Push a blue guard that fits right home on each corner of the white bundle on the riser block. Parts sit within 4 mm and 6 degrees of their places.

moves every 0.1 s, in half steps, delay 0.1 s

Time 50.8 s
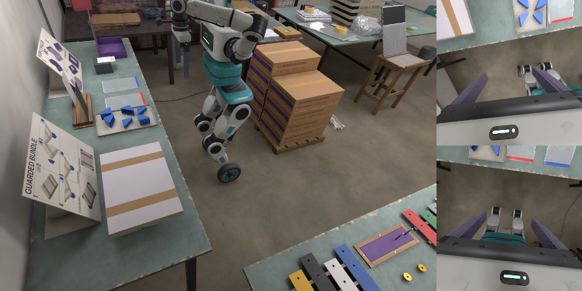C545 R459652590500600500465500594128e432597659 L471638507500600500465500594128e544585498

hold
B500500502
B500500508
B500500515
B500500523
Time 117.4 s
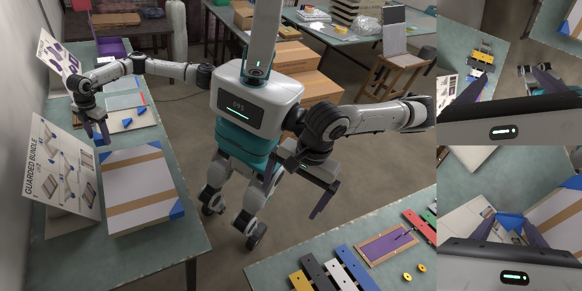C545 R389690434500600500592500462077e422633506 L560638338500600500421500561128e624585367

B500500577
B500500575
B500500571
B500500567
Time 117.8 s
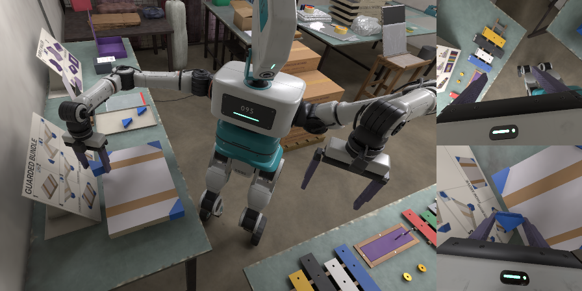C545 R400690396500600500599500485077e416633473 L589638343499600500409500541128e645585387

R500500502 B500500561
B500500554
B500500546
B500500538
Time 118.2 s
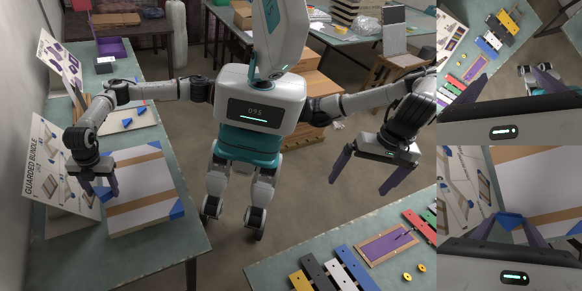C545 R415690370500600500600500503077e416633447 L610638352499600500403500523128e658585406

R498500502 L498500500 B500500528
B500500518
L498500500 B500500508
R498500502 L498500498
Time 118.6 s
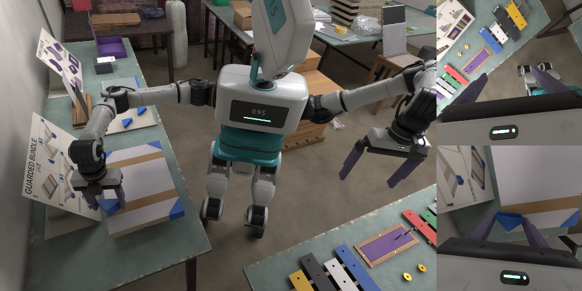C545 R423690360500600500599500511077e418633434 L618638357500600500401500516128e663585416

hold
R500500500
hold
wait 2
R498490476500512500500
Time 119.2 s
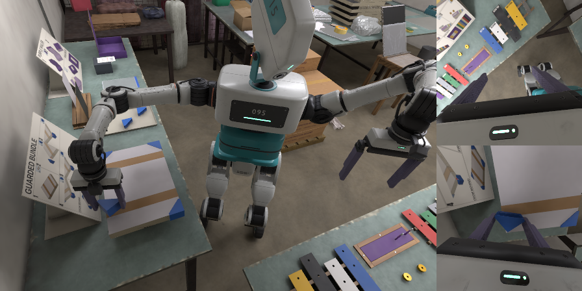C545 R422690360500600500599500510077e418633434 L618638356500600500401500516128e662584416

R499482450500524500500
R499486432500528500500
R497492424500530502500
R495498426498532502500
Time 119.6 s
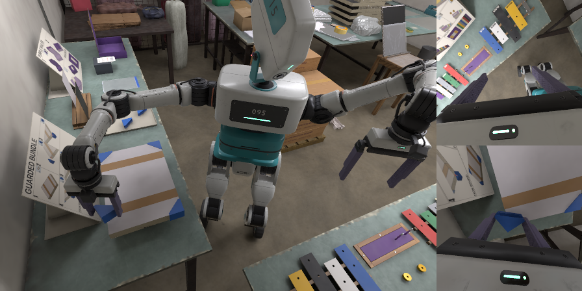C545 R422687351501600500600499496077e422632425 L618638356500600500401500516128e662584416

R495504432498530502500
R496526448498528502500
R498548464498528502500
R497562480498522502500
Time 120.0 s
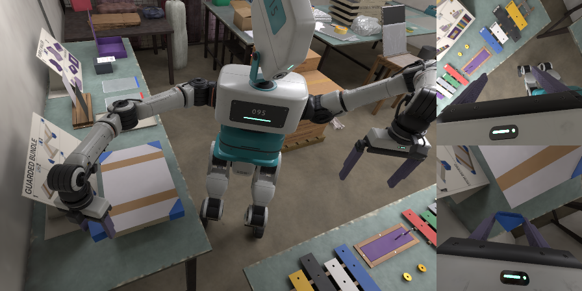C545 R421689336500600500596500473077e432631410 L618638356500600500401500516128e662584416

R497568492500514500500
R500562500
R500548500
R500524500
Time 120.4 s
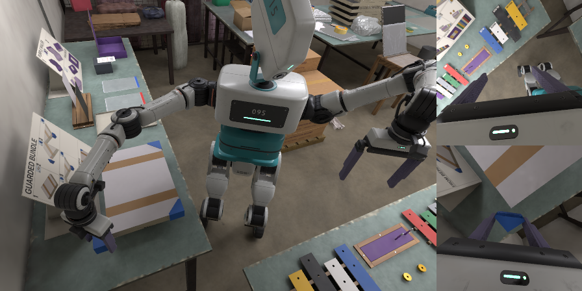C545 R421703334500600500592500461077e434637407 L618638356500600500401500516128e662584416

hold
hold
hold
R502500506
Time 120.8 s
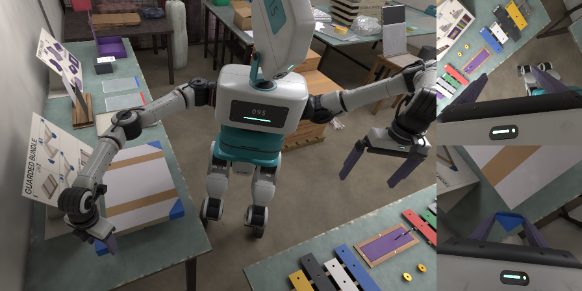C545 R421706334500600500592500462077e434639408 L618638357500600500401500516128e662584416

R505500514498502500500
R505500520
R508500524
R512500529
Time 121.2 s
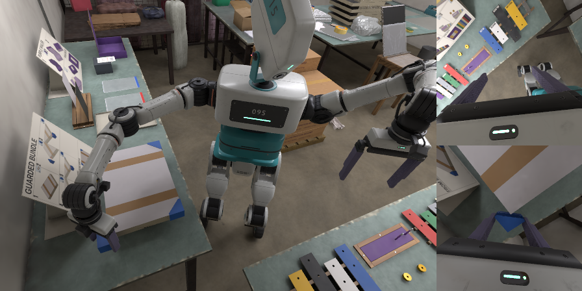C545 R422706337500600499592500461077e431639412 L618638357500600500401500516128e662584416

R516500535
R514500535
R512500531
R510500523
